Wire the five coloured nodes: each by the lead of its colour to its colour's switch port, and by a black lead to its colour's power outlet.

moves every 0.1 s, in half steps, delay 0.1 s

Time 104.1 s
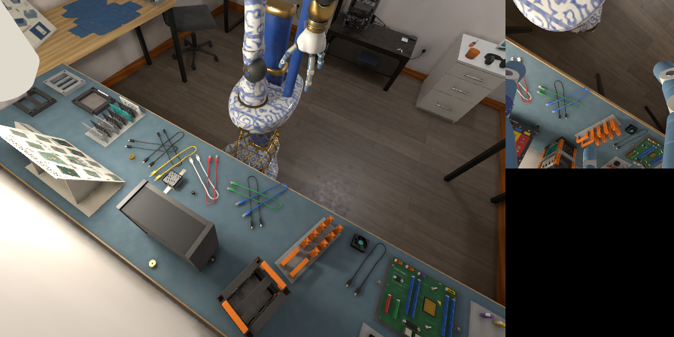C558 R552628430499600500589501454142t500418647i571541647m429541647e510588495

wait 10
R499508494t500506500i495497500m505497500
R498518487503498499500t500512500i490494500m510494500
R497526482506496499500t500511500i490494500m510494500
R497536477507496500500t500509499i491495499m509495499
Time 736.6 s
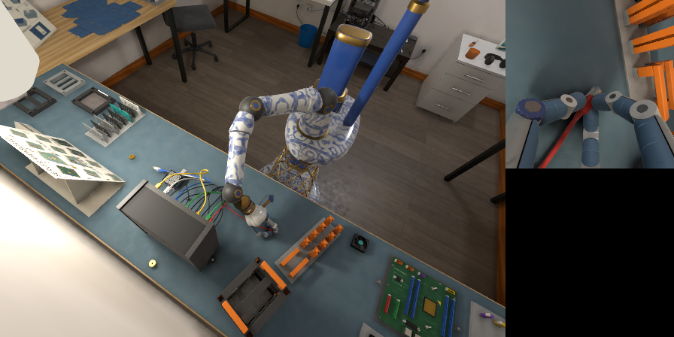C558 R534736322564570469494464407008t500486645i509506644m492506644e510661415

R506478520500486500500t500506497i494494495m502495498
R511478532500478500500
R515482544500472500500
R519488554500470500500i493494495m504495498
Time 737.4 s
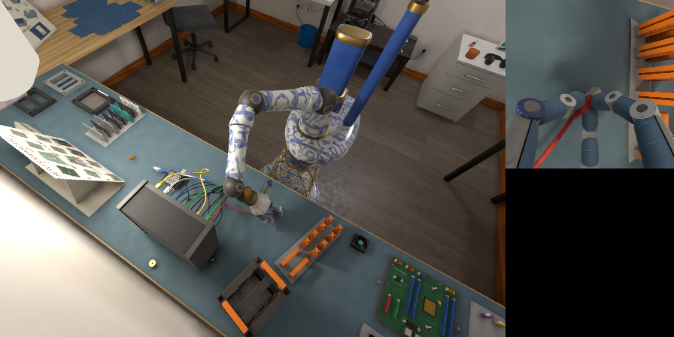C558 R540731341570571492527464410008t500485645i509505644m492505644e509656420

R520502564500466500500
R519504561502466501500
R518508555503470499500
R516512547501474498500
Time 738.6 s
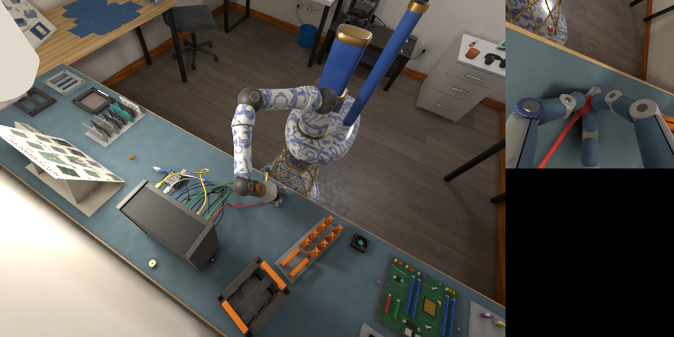C558 R546736363567571522561464429009t500486645i510505644m490506644e509657422

R503500495t500497500i501502500m499500500
R503500495t500499500i500501500m501499499
Rt500499500i501501500m500499499
R499500497t500497500i503502500m497501499
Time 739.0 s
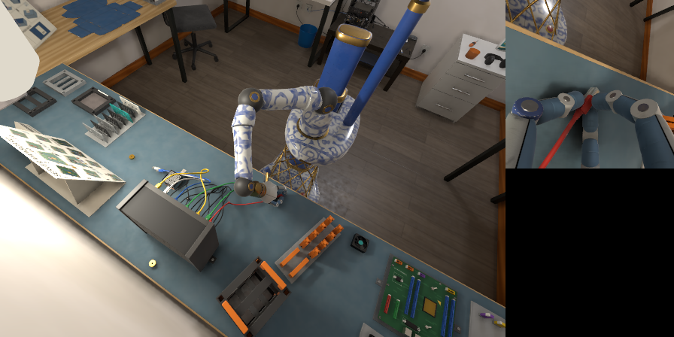C558 R547736362567571522561464429011t500484645i510506644m490507645e509657421

Rt500496500
hold
Rt500496501
R500500500
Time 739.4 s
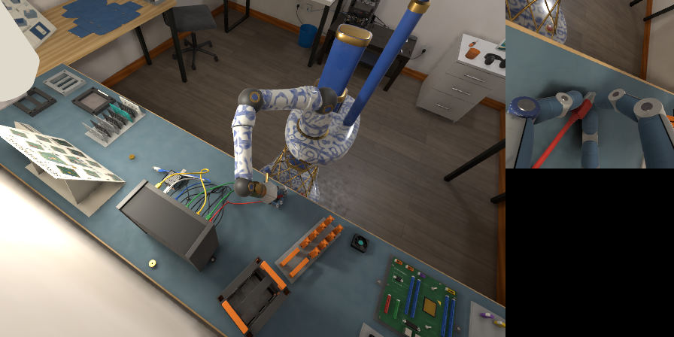C558 R547736362567571522561464429016t500482644i513507644m487508644e509657421

hold
hold
hold
R500488500t500496502
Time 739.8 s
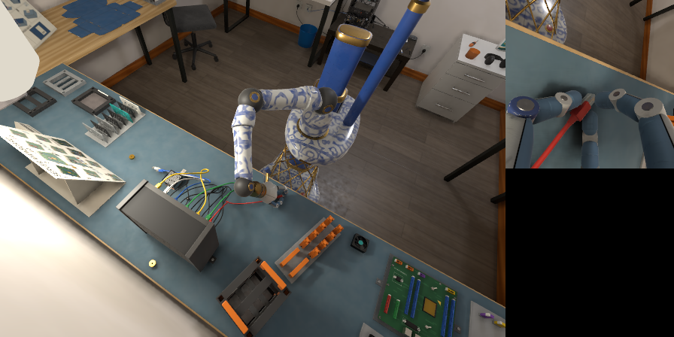C558 R547736362567571522561464429017t500482644i513507644m487508644e509657421

R499476502t500497503i504502503m496502503
R495474504t500500501i501501502m498501502
R490480508t500506498i495498499m504497499
R484488511t500502500i501501501m499501501
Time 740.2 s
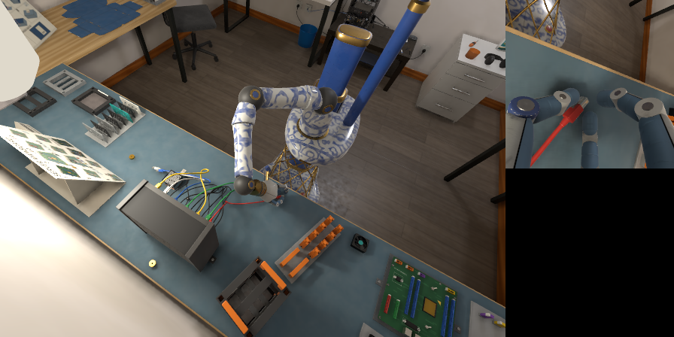C558 R546732362567571522561464429021t500479647i515509646m485509646e509654423

R484498511500498500500t500504498i496498498m504498498
R490510505t500500501i502501502m498501502
R499518497t500502499i497498499m502498499
R502516492t500506498i492495496m508495496e498518492
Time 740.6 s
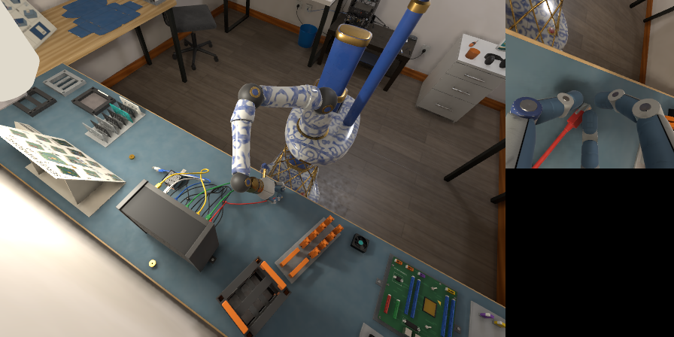C558 R543732364567571522561464429016t500483646i513508646m487508646e509655423

R504510490t500500501i502501501m498501501
R504506486
R506506483m492504504
R507512481m491504505
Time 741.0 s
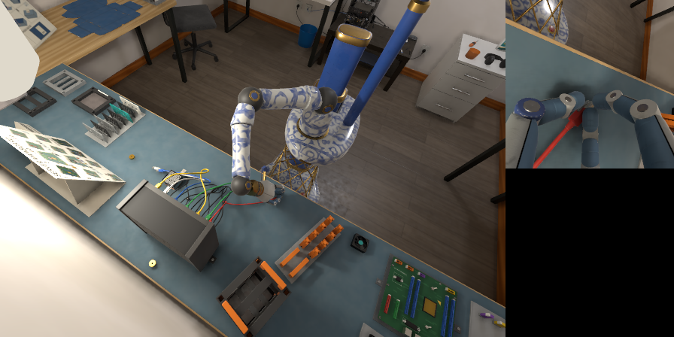C558 R544734361567571522561464430012t500484646i513508646m492507643e509657421

R506514483t500499500m489503505
R502512489m489501504
R500508496m494499501
R499508497500500500500t500502501i497498500m502497500
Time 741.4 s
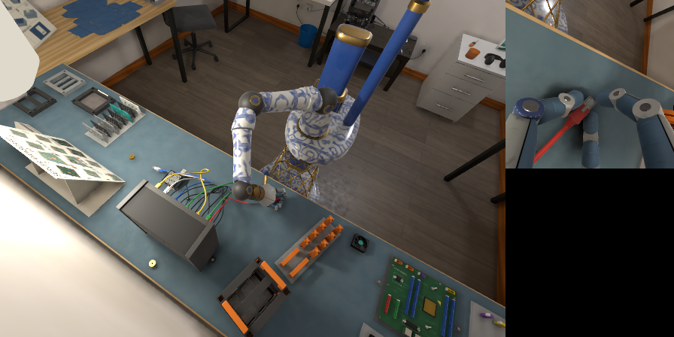C558 R545736359567571523561464429019t500484646i515508647m484511647e509658418

Rt500501500i497498498m504496498
Rt500505498i491495495m510492495
Rt500509496i486492492m515489491
Rt500510495i487493492m515489490
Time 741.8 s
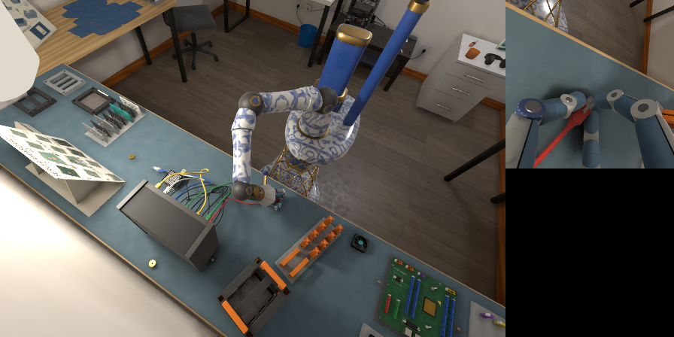C558 R545736359567570523561465429010t500487645i508505644m487510647e509659418

Ri491495495m514488491
Ri493496496
hold
hold
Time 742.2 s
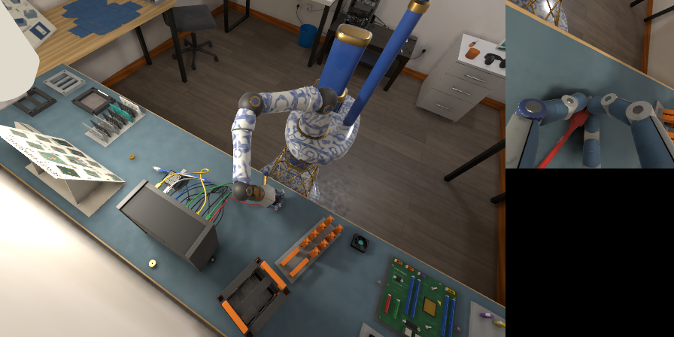C558 R545736359567571523561465429006t500488644i504503642m489510646e509659418

R498500496
R493500496t500506497i495496497m510491494
R491500495t500502499i498499499m504497498
R490498496t500499500i501500500m500501500
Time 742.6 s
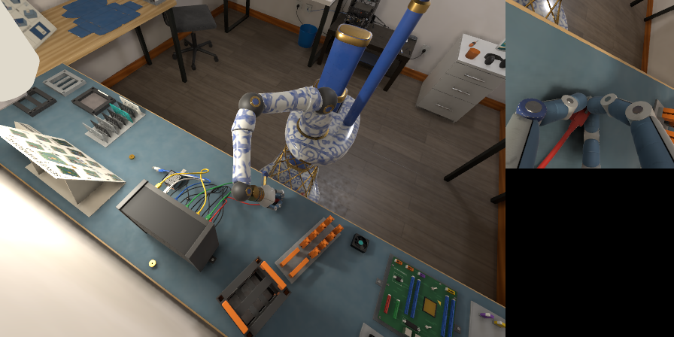C558 R544736358567570523561464429006t500488644i504503642m488510646e510659417

R492500498t500499500i501501500m499501500
R493500496t500499500i502501500
R490500494
R485500493m500499499
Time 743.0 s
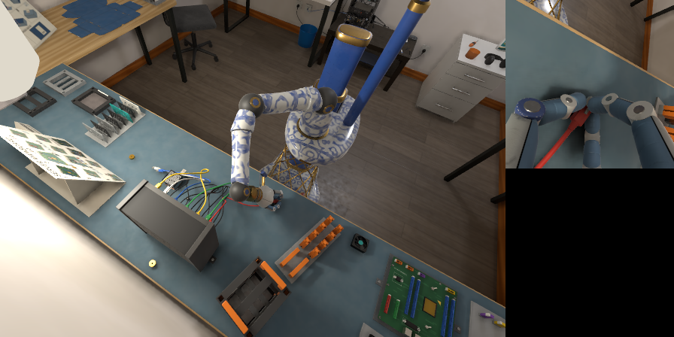C558 R542736357567571523561464429010t500487644i506504642m487512647e510660417

R483500494t500499500
R487502494
R492504498m500499499
Rm501498499
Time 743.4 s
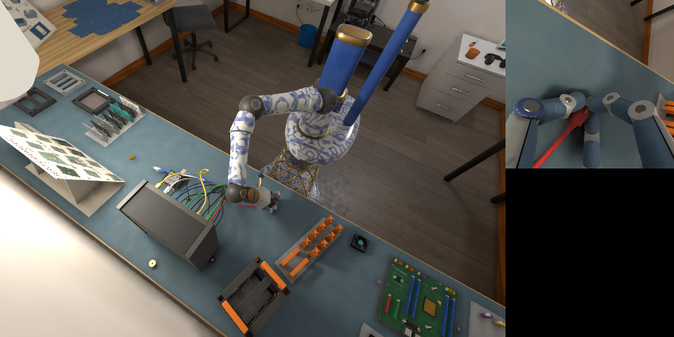C558 R539736356567570523561464429010t500487644i506504642m486511646e510661416

R498502499
R498502499t500494503i505502504m497497500
Rt500497502i504501503m501496499
Rt500502499i497498498m507493496
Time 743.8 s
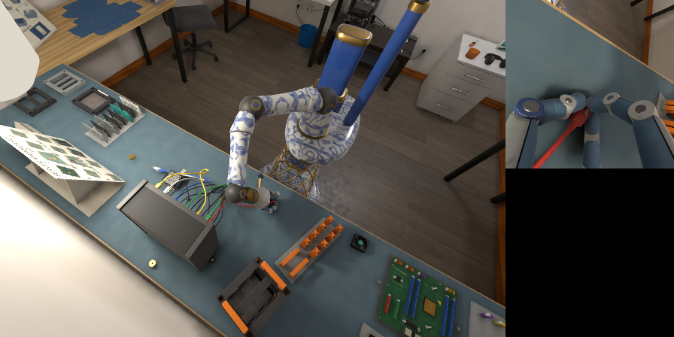C558 R539736356567570523561464429012t500487644i509505644m486511646e510661415

Rt500507497i489494493m513490493
Rt500508497i489494493m513491493
Rt500508497i493496496m512491493
Rm512491493
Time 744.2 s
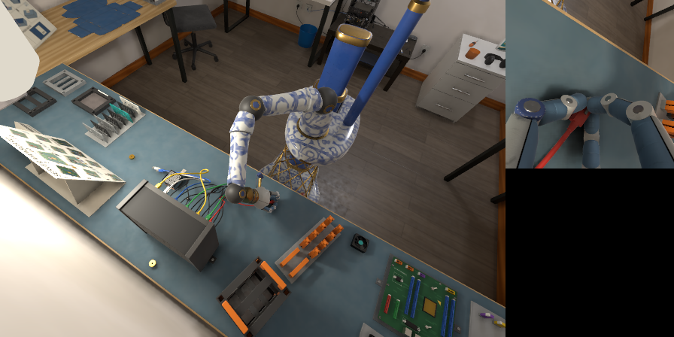C558 R539736356567570523561464429006t500488644i504503642m488510645e510661415

hold
hold
R501498498
R501496498t500505498i496497498m509493495
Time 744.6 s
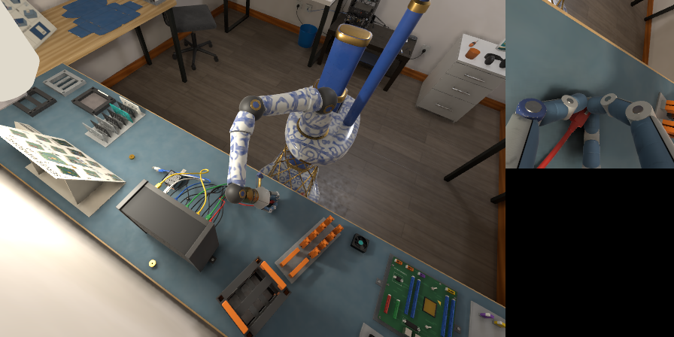C558 R539736356567571523561464429006t500488644i504503642m488510645e510661415

Rt500502499i499499499m503498498
Rt500500499i500501500m499500500
Rt500499500i501501500m499500500
hold
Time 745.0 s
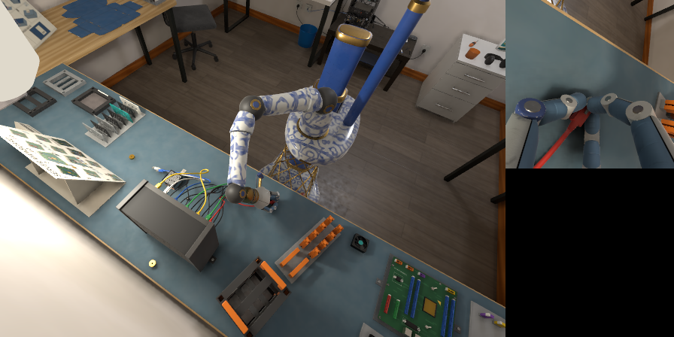C558 R539736356567571523561464429009t500487644i505503642m487511646e510660415

hold
hold
Rt500501499
R498500499498500503500t500499499i502501500m499500499
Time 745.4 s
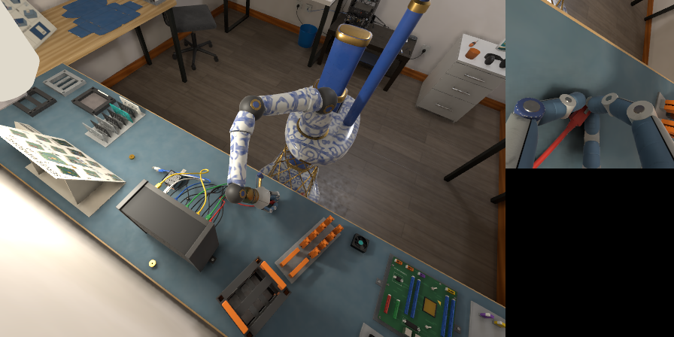C558 R539736356567571523561464429009t500486644i505503642m487511646e510660415

R497502498496502510500
R497502498495502516500m499500499
R497502498495502520500t500499500m499500500
R495502497494502522500
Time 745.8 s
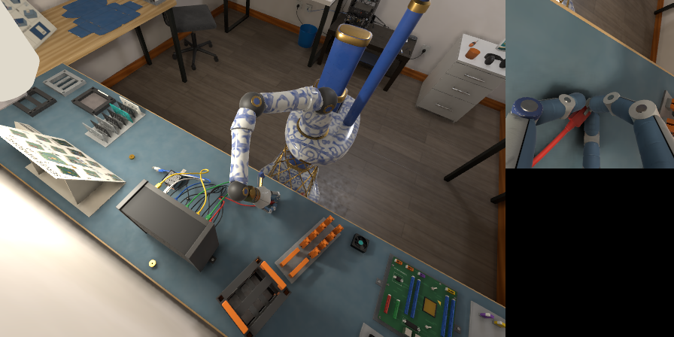C558 R538736355561576520563467430011t500486643i507504642m486511645e510657416

R493500496492500521500t500498501
R492500498491500523500m499500501
R493500496494500522500t500497502e505470510
R495498497495500520500m499499501
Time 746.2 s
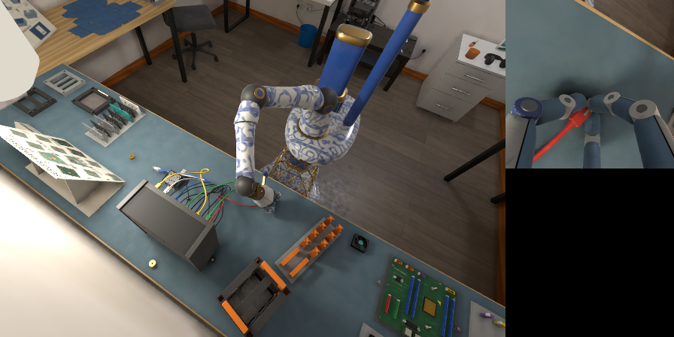C558 R537736355547587515568475431011t500486643i507505642m486512645e512648419

R495498497495500516500t500497502
R497500498495500511500m498499501
R498500499
Rt500497501
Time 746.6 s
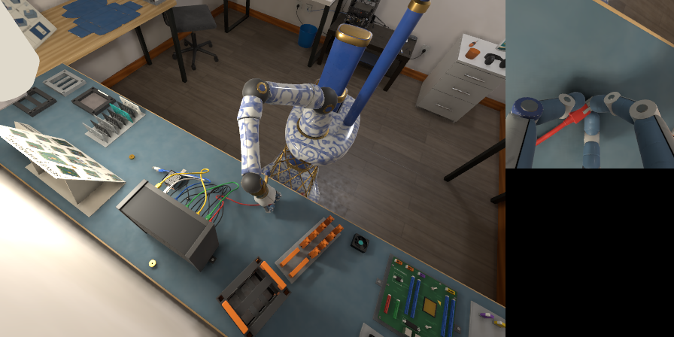C558 R536736354539591512570479432012t500485644i508505642m486511646e513644419

R498500499499500502500m499500500
hold
R500502500500500500500t500498501
Rm501500500
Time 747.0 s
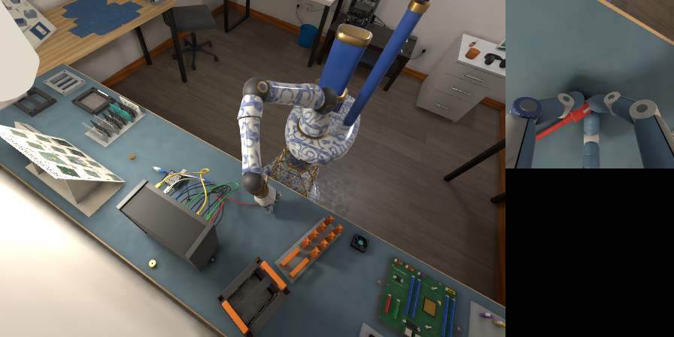C558 R536736354538592512570480432013t500484644i508505642m485511646e513644420

Rt500499501
R500500500501502494500
R498500499506504483500i499499500
R494500499508508475500
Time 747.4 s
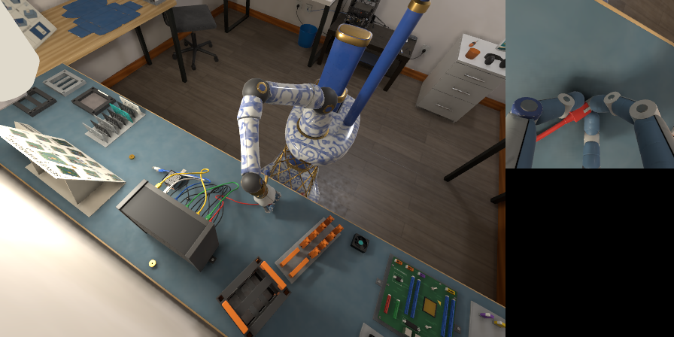C558 R536736354543589513568477431013t500484645i507505642m486511646e512646419

R492500498509510470500
R492502498507510469500
R486502496507508469500
R483502497507506474500t500500499i502501501
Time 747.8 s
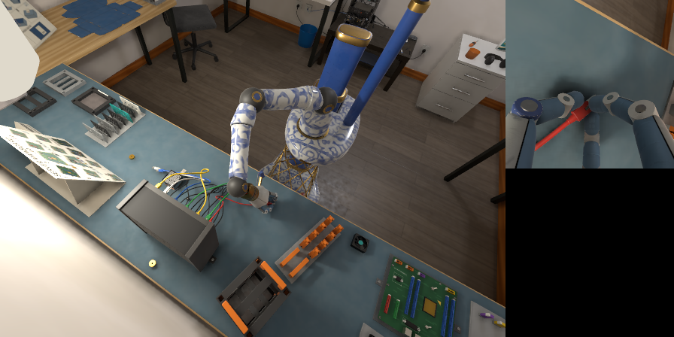C558 R534736353562577514557468425012t500484645i507504642m486511646e510657418

R485502498504504482500
R491502499502504489500t500501500i502501500
R496500500
Rm500499500
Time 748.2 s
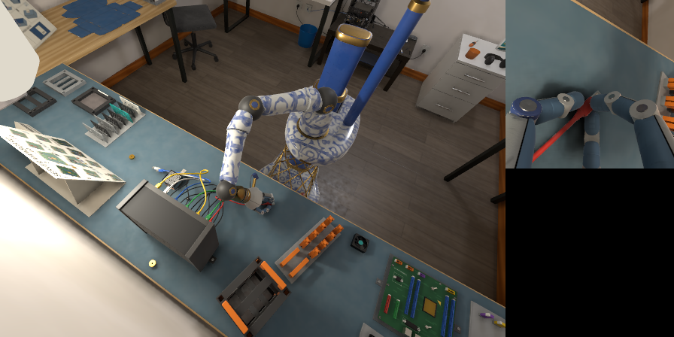C558 R532736353570570514552464422013t500485644i509505643m486511646e509662417

hold
hold
R500502500500516500500
R499504502500530500500t500499502i504503504m499497501
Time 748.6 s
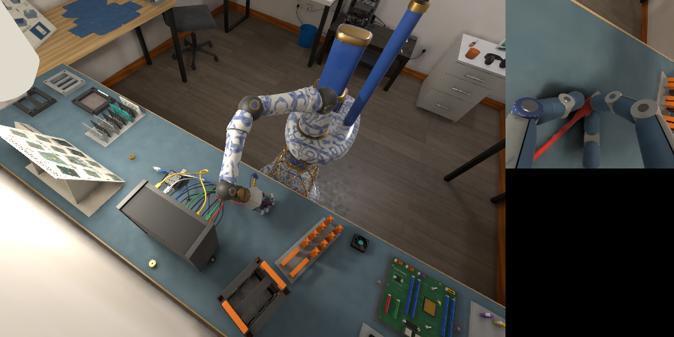C558 R532736353570571511549464420013t500485644i509505643m486511646e509661418

R499502502500524500500t500496502i503502504m501496501
R500502500i501501503m498499500
Rt500501500i497498498m504496497
Rt500507497i491495494m510493494
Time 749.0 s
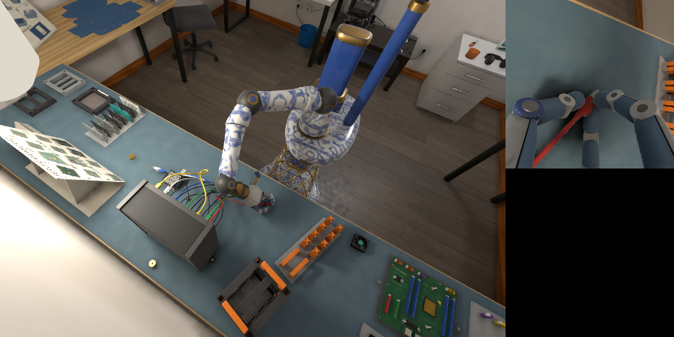C558 R532736353571571504540464416014t500485645i511507646m486510646e508660422

Rt500510495i488493491m514490491
Ri491494494m512491493
Rm513491493
Rt500508497i494495497
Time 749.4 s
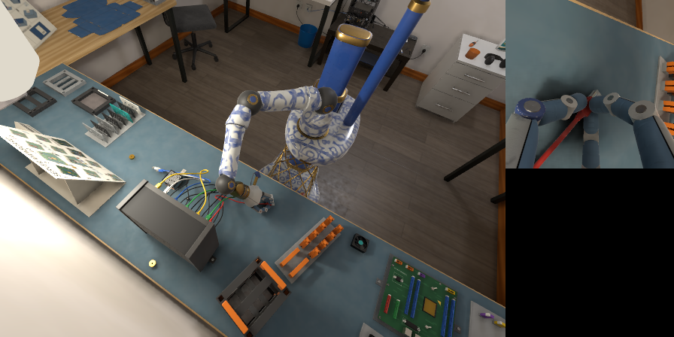C558 R532736353571570504540464416007t500488643i506504642m487509645e508660422

Rm514490492
Rm514490491
R500500500
R499488502500500500500
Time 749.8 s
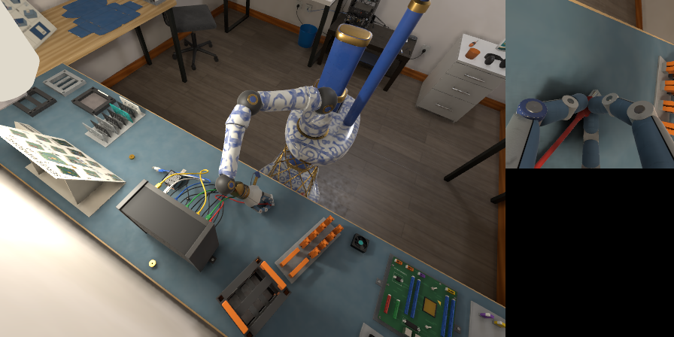C558 R532736353571570504540464416007t500489644i505504642m487509646e508660423

R496470502500504500500
R492448502500510500500t500506497i499499500m511491493
R488430504501514498500t500504498i502501501m509492495e501462533
R481412507499522497500e501454545
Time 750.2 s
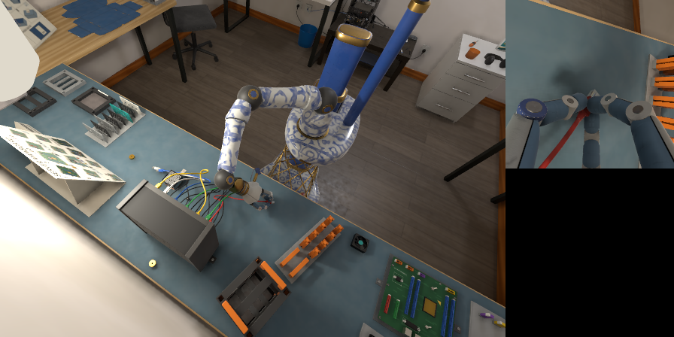C558 R530726353571570499534464413006t500488644i505503642m488510646e508654427

R476400509499528497500t500505497i501500500m509491494e504446554
R471392508501534498500t500507496i497498499m510490493
R467390508501536498500t500508496i495497498m511489492
R464388509499540497500t500509495i495497497m512488491
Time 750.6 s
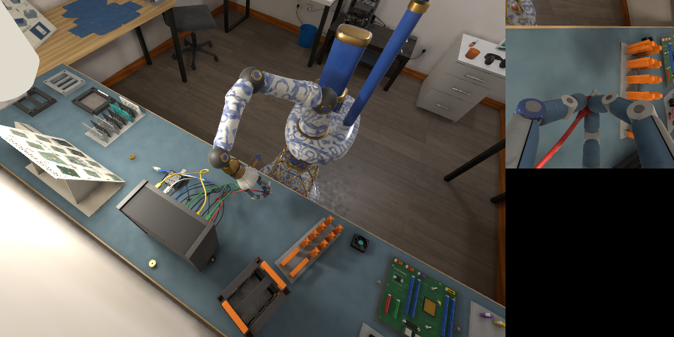C558 R525705355569570483513464407007t500488644i506503643m489509646e510641439

R463390508499542497500
R459394505499544497500
R460402504498544496500e530452551
R458412503498544496500
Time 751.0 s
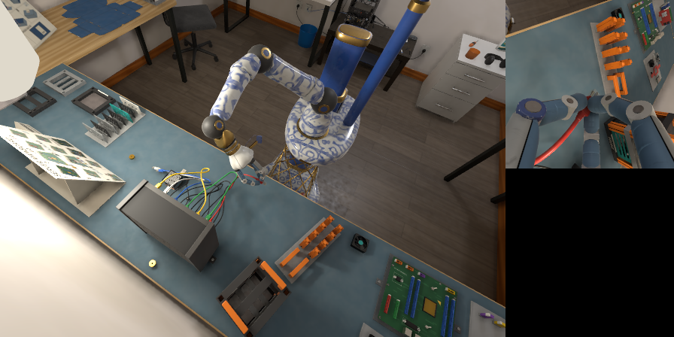C558 R517682355561569461483464408006t500488644i506503643m488509645e517628450

R458420503499544497500
R456428499499546497500
R455436496499546497500i497498498m512488491
R454448495499546497500
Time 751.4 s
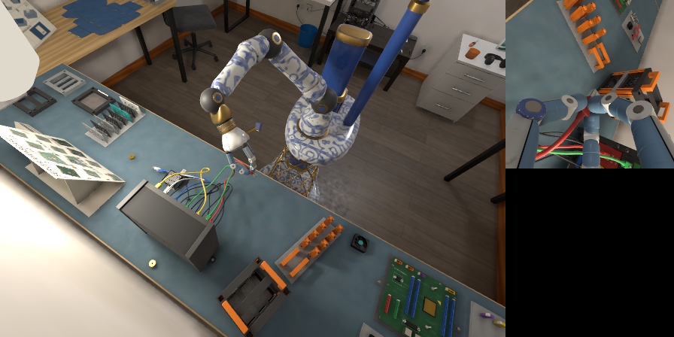C558 R507667355546568443454464419006t500488644i506503643m488509645e525618457

R454458491499544497500t500507497i499499500m509489493
R452470490498546499500t500505498i501500501m507490495
R451480489498546499500
R448490485498546499500t500507496m508490494
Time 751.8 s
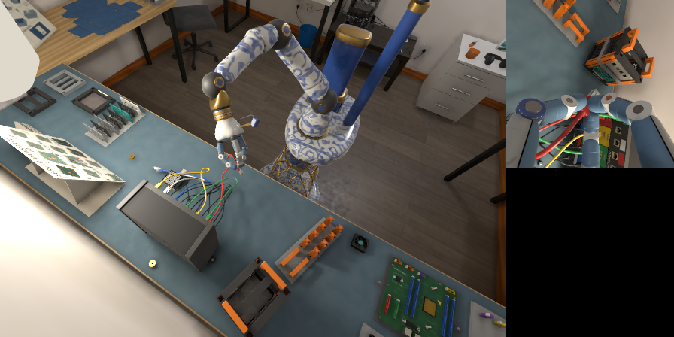C558 R497660352525568431429464439007t500487645i506503643m488509646e532612458

R449498480498546499500t500508496i498499499m510489493
R447508479498546499500t500509495i497498498m511488492
R448516478497546501500t499510495i496497497m512488491
R446526474499546502500
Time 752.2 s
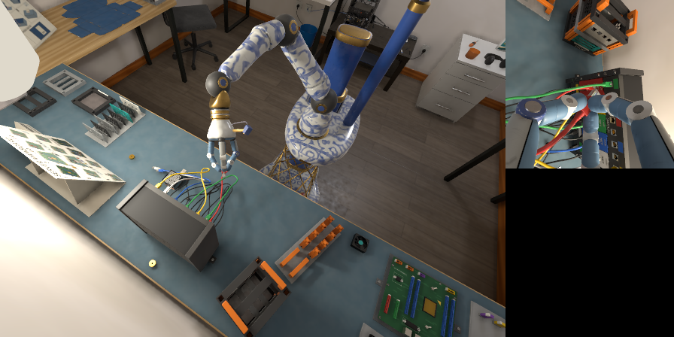C558 R485661348502566425413464466007t500488644i506503643m488508646e536608456

R445532471500546500500i497498498
R444542468500546500500
R443548467500546500500
R448550466499542502500
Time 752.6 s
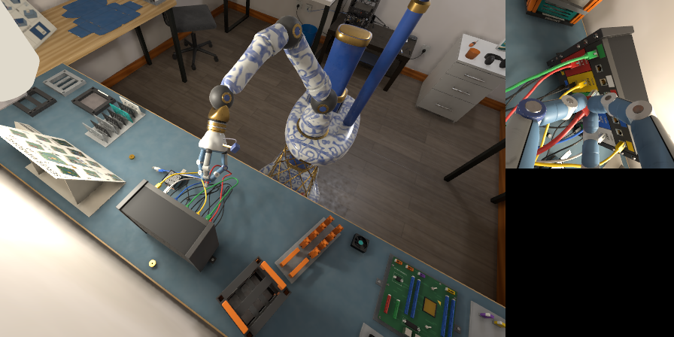C558 R472669341478566428407464496006t500488644i506503642m488508646e536606446

R454550467501536503500
R461544472501528503500
R469538474502520501500t499510495i498499499
R479528480502514501500
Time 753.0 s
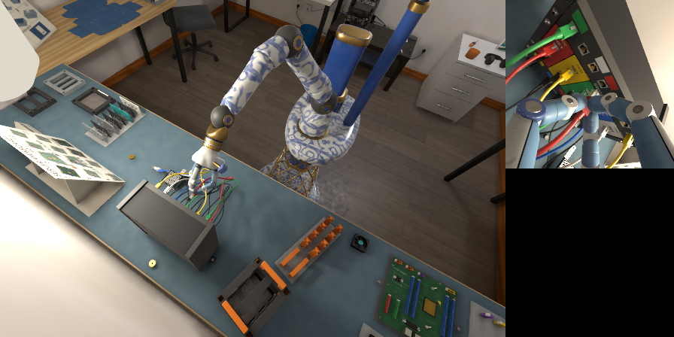C558 R463678336463565434408464515006t500488644i506503642m488508646e536607434

R489520484
R495510490t499508496i501500501m511489492
R498504496500502500500t499506497i503501502m509490494
Rt499506497
